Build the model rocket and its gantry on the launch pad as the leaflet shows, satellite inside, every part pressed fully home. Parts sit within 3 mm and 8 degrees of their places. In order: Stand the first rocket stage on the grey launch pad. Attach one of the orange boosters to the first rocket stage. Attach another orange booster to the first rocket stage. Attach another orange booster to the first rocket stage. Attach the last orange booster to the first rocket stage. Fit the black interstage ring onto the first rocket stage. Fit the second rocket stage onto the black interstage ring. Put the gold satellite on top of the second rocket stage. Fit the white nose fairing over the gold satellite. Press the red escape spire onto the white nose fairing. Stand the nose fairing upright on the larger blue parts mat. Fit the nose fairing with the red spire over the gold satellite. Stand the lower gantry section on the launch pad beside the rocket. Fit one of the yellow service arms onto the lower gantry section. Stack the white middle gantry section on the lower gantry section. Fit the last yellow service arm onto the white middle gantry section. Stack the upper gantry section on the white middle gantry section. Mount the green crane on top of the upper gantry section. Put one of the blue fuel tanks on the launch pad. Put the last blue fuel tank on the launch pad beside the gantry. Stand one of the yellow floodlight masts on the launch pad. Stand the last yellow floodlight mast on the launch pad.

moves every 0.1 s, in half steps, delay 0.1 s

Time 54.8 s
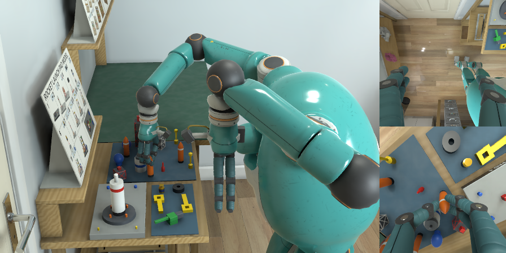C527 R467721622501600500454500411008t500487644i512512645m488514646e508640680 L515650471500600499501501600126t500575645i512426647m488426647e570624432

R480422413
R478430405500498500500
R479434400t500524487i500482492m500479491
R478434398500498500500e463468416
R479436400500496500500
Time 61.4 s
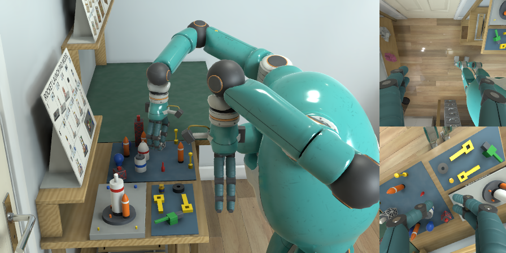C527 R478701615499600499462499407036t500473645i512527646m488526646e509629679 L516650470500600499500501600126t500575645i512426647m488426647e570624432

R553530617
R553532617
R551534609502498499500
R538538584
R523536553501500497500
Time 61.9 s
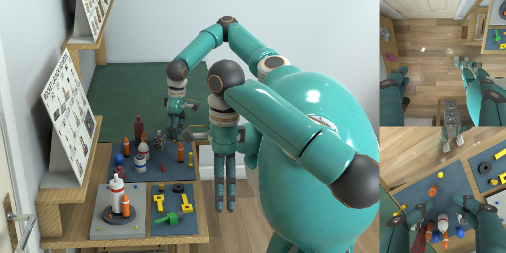C527 R492709645500600500463500407037t500473645i512527646m488526646e536630699 L516650470500600499500501600126t500575645i512426647m488426647e570624432

R511522526
hold
R500500500
hold
R500502500t500503500i500496500m500496500
R500518500501500502500t500511500i500488500m500488500
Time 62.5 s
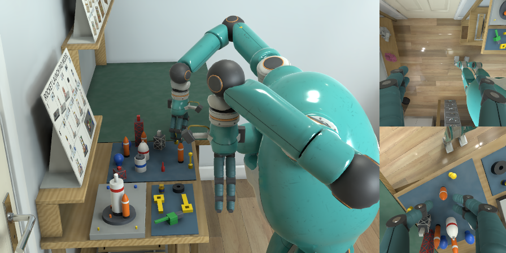C527 R494713650501600500463500407036t500473645i512527646m488526646e542631701 L516650470500600499500501600126t500575645i512426647m488426647e570624432

R501536502
R501548502t500511500i500489500m500489500
R500552500t500507498i500494498m500494498e481510495
R500540500t500502500i500497500m500497500e482508493
R500524500t500504499i500496499m500496499e489508496
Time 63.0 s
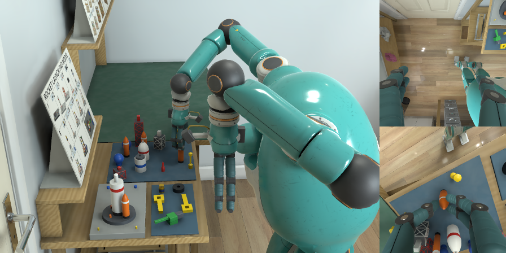C527 R494724650500600500463500407011t500485645i512514646m488514646e539633701 L516650470500600499500501600126t500575645i512426647m488426647e570624432

R500516500t500515494i500489496m500488496e496508500
R501508502t500525487i500482492m500480491
Rt500526486i500481492m500479491
Rt500524488i500483493m500480491
Rt500522488i500484493
Rt500522489
R499498498t500521490i500485494m500481492
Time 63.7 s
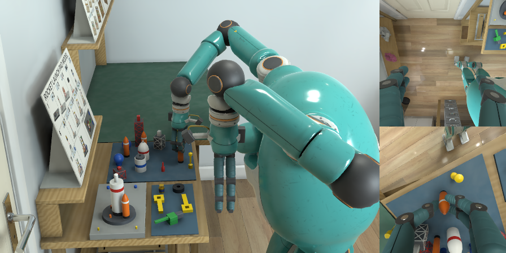C527 R494726650500600500463500407009t500487644i512512646m488514646e538634701 L516650470500600499500501600126t500575645i512426647m488426647e570624432

R494478492
R487458475500496500500
R468452442500480500500
R452460410500460500500t500520490i500486494m500482492
R442476392500442500500
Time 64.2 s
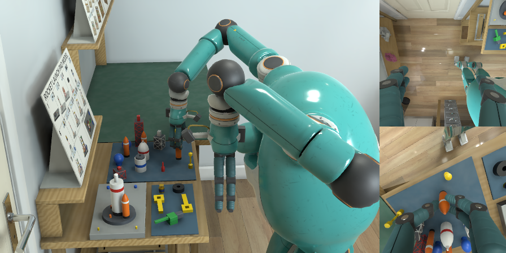C527 R490719644500600500469500405009t500487644i512512646m488514646e534633699 L516650471500600499500501600126t500575645i512426647m488426647e570624432

R438486387500430500500t500519490e395508430
R440490387500424500500t500519491m500483493
R440490387500424500500
R440490387498424501500
R439490385498424501500
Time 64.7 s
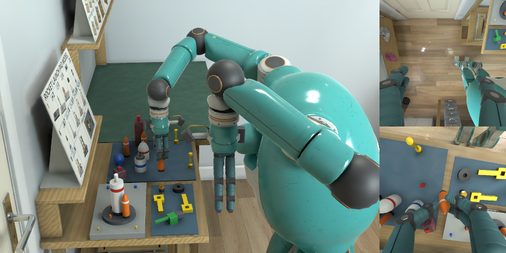C527 R475715614501600500531500405009t500487644i512512646m488514646e507637679 L515650470500600499500501600126t500575645i512426647m488426647e570624432

R440492387500426500500e437510394
R438490387500426500500e445508389
R441492388498432501500e456512388
R446498395498442501500e466516392
R457510421499464503500
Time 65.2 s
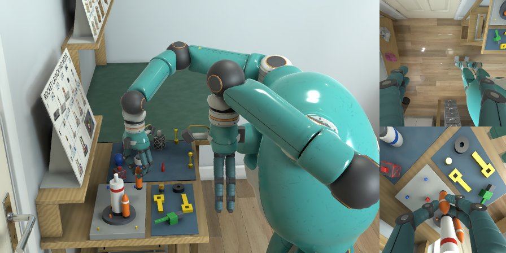C527 R459712583502600500584498446009t500487644i512512646m488514646e491640649 L515650470500600499500501600126t500575645i512426647m488426647e570624432

R471518449
R486514478
hold
hold
Rt500518491i500487495
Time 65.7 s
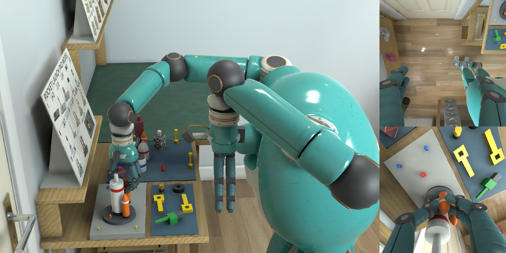C527 R452715571501600500592499460009t500487644i512512646m488514646e488644635 L516650470500600499500501600126t500575645i512426647m488426647e570624432

hold
R497504497499500498500
R494510496498500496500
R497512497
R497510499
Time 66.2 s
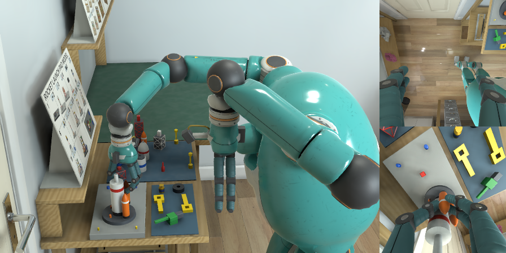C527 R452716570502600499592498460009t500486644i512512646m488514646e488645635 L516650470500600499500501600126t500575645i512426647m488426647e570624432

R500512500
R500514500
R500510500
hold
hold
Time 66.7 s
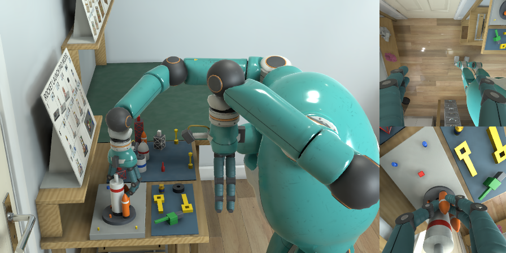C527 R452719570503600499592497460009t500486644i512512646m488514646e488647634 L516650470500600499500501600126t500575645i512426647m488426647e570624432

R500510500
R500518500
R501524502
R501530502
R501528502t500519491i500485494
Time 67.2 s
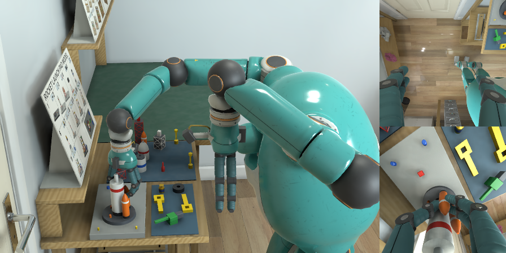C527 R451720570502600498592498460009t500487644i512512646m488514646e488648634 L516650470500600499500501600126t500575645i512426647m488426647e570624432

R501524502t500521490i500484493m500482493
R501508502t500522489i500483492m500481492
R501494502t500523488i500482492m500480491
R500492500
R500492500
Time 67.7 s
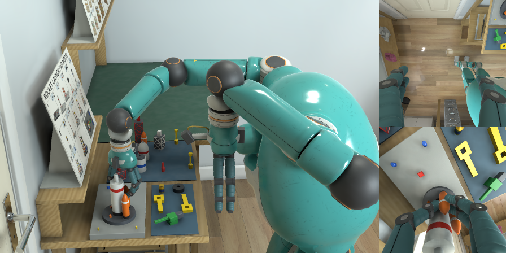C527 R452720570503600499592497460009t500487644i512512646m488514646e488648634 L515651470501600499501501600126t500575645i512426647m488426647e570624432

hold
hold
R499498498t500517492i500487494m500485494
R499502498t500506497i500495498m500495498
Rt500499500i500501500m500501500
Rt500498500i500502500m500502500
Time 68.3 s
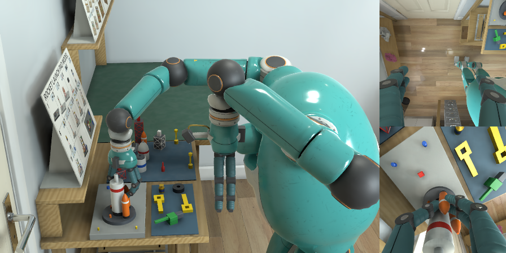C527 R452719570502600499592497460010t500486644i512512646m488514646e488648634 L516650470500600499500501600126t500575645i512426647m488426647e570624432

R500502500499500498500t500497500i500503500m500503500
Rt500496500i500504500m500504500
Rt500494501i500507500m500506500
Ri500508500
Ri500506500m500503500
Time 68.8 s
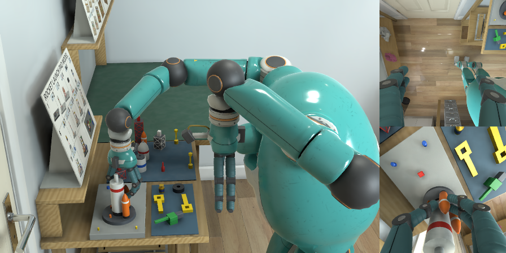C527 R451719570503600498592497460020t500481644i512517646m488519646e488648634 L516650470500600499500501600126t500575645i512426647m488426647e570624432

R500502500t500498500i500502500
R501486502t500494500i500505500m500505500
R502460504t500494500e502470506
R502434521500512500500
R504420549500536500500
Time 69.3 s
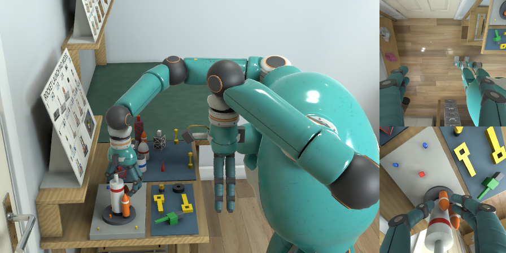C527 R452716570503600498591497460033t500474645i512525646m488525647e488645635 L515650470500600499500501600126t500575645i512426647m488426647e570624432

R506436574500558500500
R507466591500570500500
R508492599502576499500e528480584
R509504601502582499500e533482582
R510508598502582499500e535488576
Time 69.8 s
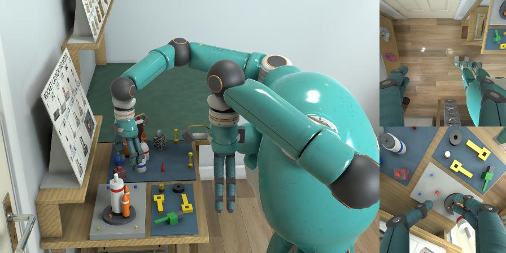C527 R453703590501600498559498419037t500472645i512527646m488527647e493636654 L515650470500600499500501600126t500575645i512426647m488426647e570624432

R508508599502580499500e540492572
R509510601501580497500e543494569
R508506599500582500500
R510510598502580499500
R508510599502580499500
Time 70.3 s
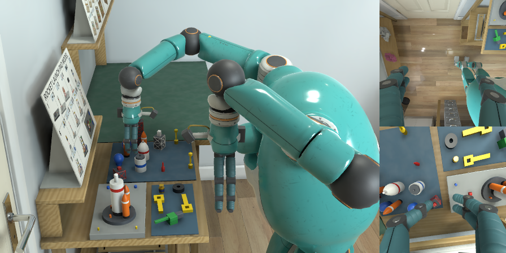C527 R455705617500600498487498401037t500472645i512527646m488527647e504633673 L516650470500600499500501600126t500575645i512426647m488426647e570624432

R509508601502582499500
R508510599502580499500e545492544
R508508599500580500500e543492538
R508506599500580500500e547494538
R510510603499576498500e546498535
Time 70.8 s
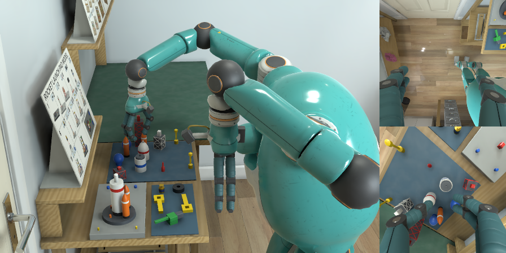C527 R457707644500600500422500437037t500472645i512527646m488527647e516632687 L515650470500600499500501600126t500575645i512426647m488426647e570624432

R510514609499570498500
R510520598502554499500
R507526571502526499500
R503524542
R501512517
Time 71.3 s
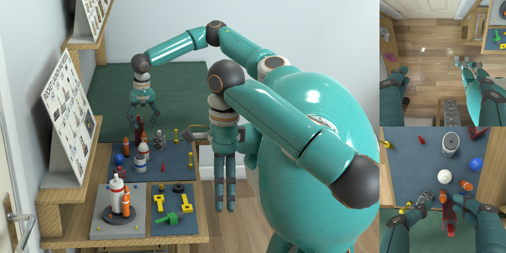C527 R459712669501600500401501486037t500472645i512527646m488527647e526633694 L516650470500600499500501600126t500575645i512426647m488426647e570624432

hold
hold
R500518500t500504500i500497500m500496500
R497538499t500511500i500489500m500488500
R497552499t500511500
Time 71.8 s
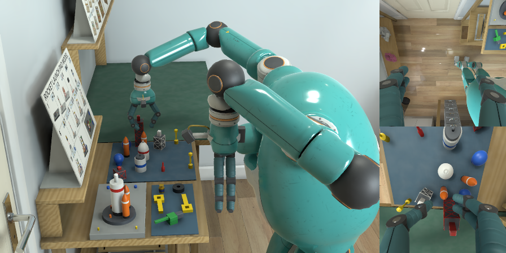C527 R459715671501600500401501485036t500473645i512527646m488526647e527634695 L516650470500600499500501600126t500575645i512426647m488426647e570624432

R500552500t500511500i500489500m500489500
R500540500t500504499i500497499m500497499
R500526500t500514494i500489496m500489496
Rt500524487i500482492m500481491
Rt500528484i500478490m500477489
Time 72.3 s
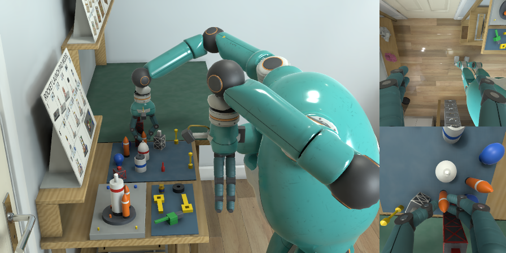C527 R459726671501600500401501485012t500485644i512515646m488514646e524639694 L516650470500600499500501600126t500575645i512426647m488426647e570624432

R500504500t500529483i500477489m500476488
hold
hold
R500478500e504484500
R499448498500504500500e509470500
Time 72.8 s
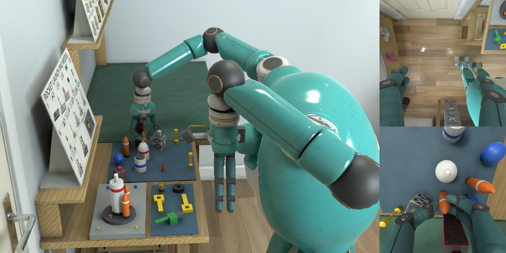C527 R459726671500600500401501485009t500487643i512514645m488513645e524639694 L516650470500600499500501600126t500575645i512426647m488426647e570624432

R496412486500514500500
R495396469500526500500
R486406438500544500500
R480434408500558500500
R475464387500564500500
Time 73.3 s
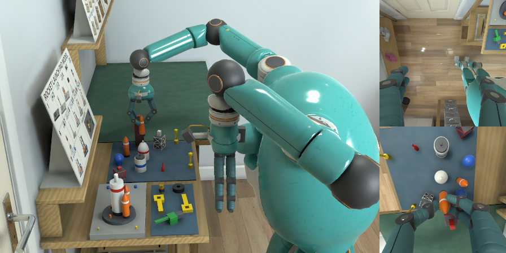C527 R458705665500600500400500505009t500488643i512514645m488513645e525631693 L516650470500600499500501600126t500575645i512426647m488426647e570624432

R475482378500564500500e438488446
R476492375500566500500e434488437
R475492376500566500500e435490430
R475494376498566501500e437494425
R475492376499566503500
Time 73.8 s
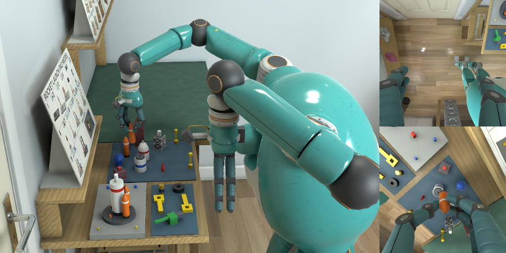C527 R452699632501600502420500560009t500488643i512514645m488513645e509628678 L516650470500600499500501600126t500575645i512426647m488426647e570624432

R475494376500566500500
R475492376500566500500t500527484
R476494375501566502500e457496395
R477494377501566502500e463496390
R475500376500566500500e469504383
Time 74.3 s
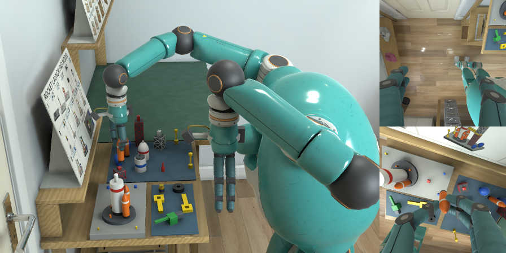C527 R445698599501600502469498595009t500488643i512514645m488513645e494627653 L515650470500600499500501600126t500575645i512426647m488426647e570624432

R478518383500564500500e476520384
R479544402499554503500e483534401
R486572428499540503500e490546422
R494582461500524500500e491550454
R496562486
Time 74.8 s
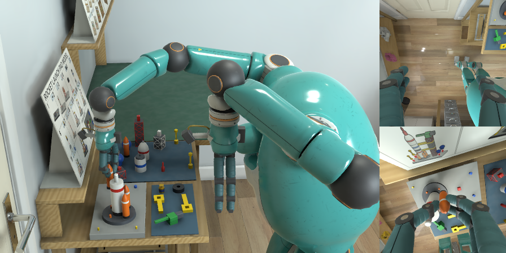C527 R440706571502600502521498598009t500488643i512514645m488513645e489634624 L516650470500600499500501600126t500575645i512426647m488426647e570624432

R497536499
R500510500
hold
hold
hold
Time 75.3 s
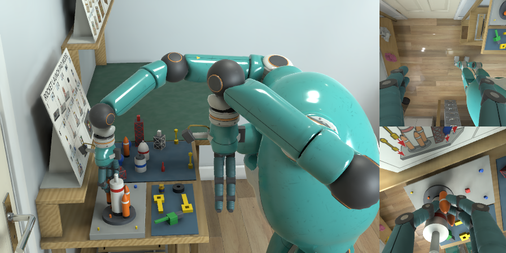C527 R440714569501600502525498597009t500488643i512514645m488513645e488639621 L516650470500600499500501600126t500575645i512426647m488426647e570624432

hold
R502506499502500499500
R503510497
R503512497
R500510500
R500514500
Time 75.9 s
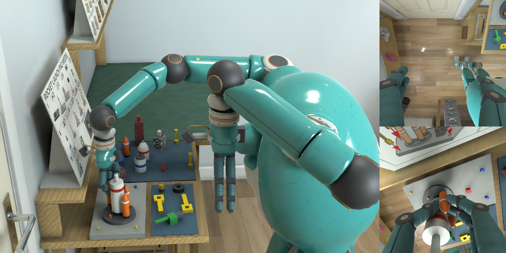C527 R440716568502600503525497597009t500488643i512514645m488513645e488640621 L516650470500600499500501600126t500575645i512426647m488426647e570624432

R500514500
R500510500
hold
hold
hold
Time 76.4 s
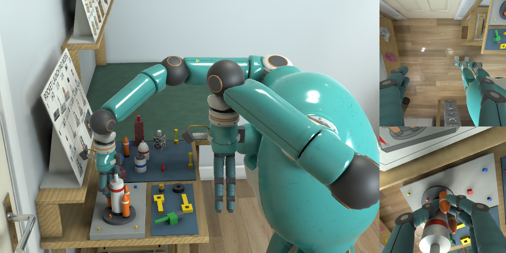C527 R440719568502600503525497597009t500488643i512514645m488513645e488642621 L516650470500600499500501600126t500575645i512426647m488426647e570624432

R500508500
R500518500
R500522500
R503528501502500499500
R501530502t500528483i500477489
R501524502
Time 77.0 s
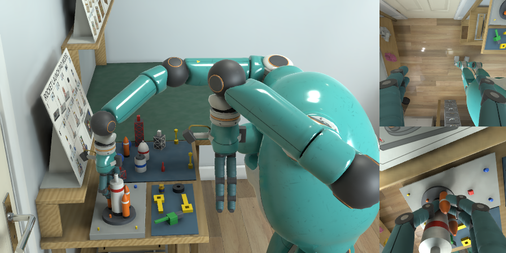C527 R440720568501600503525497597008t500488643i512514645m488513645e488643620 L516650470500600499500501600126t500575645i512426647m488426647e570624432

R501508502
R501494502
R501490502
hold
R500492500
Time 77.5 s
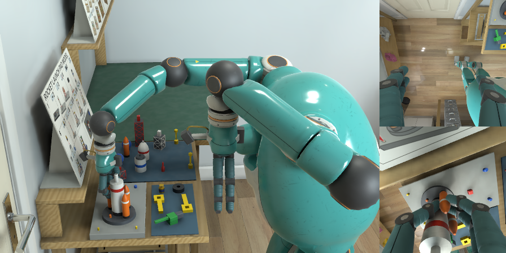C527 R440720568502600504525496597008t500488643i512514645m488513645e488642620 L515651470501600499500501600126t500575645i512426647m488426647e570624432

hold
Rt500522488i500482492m500481492
R500496500t500508497i500494498m500493498
R500500500t500499500i500501500m500501500
R500502500t500498500i500502500m500502500
Rt500497499i500503499m500503499
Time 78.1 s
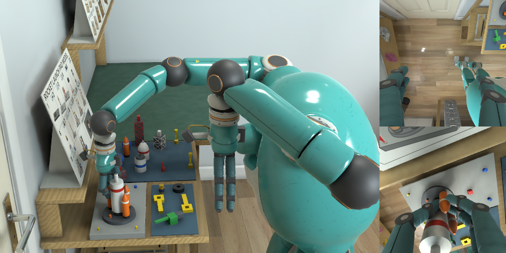C527 R440719568502600503525496597011t500486644i512515646m488515646e488642620 L516650470500600499500501600126t500575645i512426647m488426647e570624432

Rt500497499i500503499m500503499
hold
Ri500502500
Rt500498501i500501501m500502501
Rt500497502i500502501m500502501
Rt500496502i500502501m500503501
R500486500t500491502i500507501m500507501
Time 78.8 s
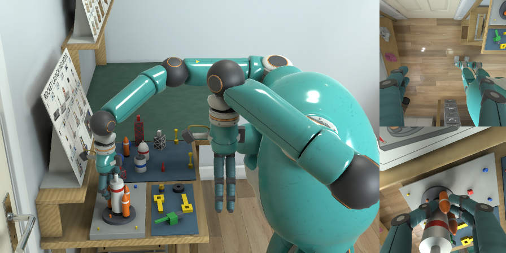C527 R440719568502600503525496597021t500481644i512520645m488519646e488642620 L516650470500600499500501600126t500575645i512426647m488426647e570624432

R500460500
R500426509e504452514
R502400525500498500500e508434529
R503408558500494500500e510440559
R504442594498492501500e513458590
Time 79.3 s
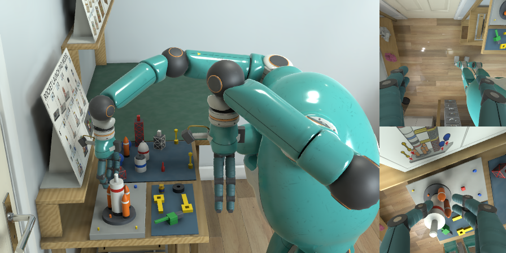C527 R440705571501600503525496597036t500473646i512526646m488526647e489633624 L515650470500600499500501600126t500575645i512426647m488426647e570624432

R503484623497492499500e516480608
R502506630497492499500e521492609
R506522628499492498500e524504601
R506524630500492500500e530510598
R504518629500492500500e537506591
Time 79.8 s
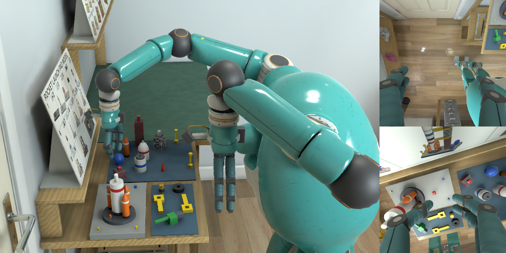C527 R441700601501600502517498598036t500473646i512526646m488526647e494628651 L515650470501600499500501600126t500575645i512426647m488426647e570624432

R506522630500492500500e539508581
R506522628498492501500e542510576
R504520629498492501500e543510569
R506528628499492498500e539516559
R503524627500494500500e537514551
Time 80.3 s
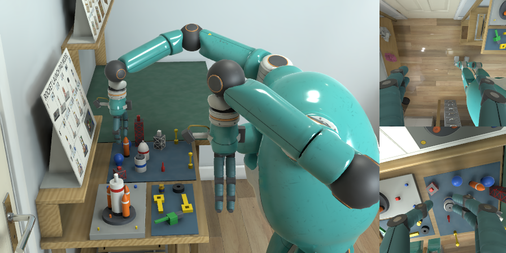C527 R442706636501600500510500600036t500473646i512526646m488526647e504630673 L516650470500600499500501600126t500575645i512426647m488426647e570624432

R503528608500496500500
R503530573
R502526540
R501514517
hold
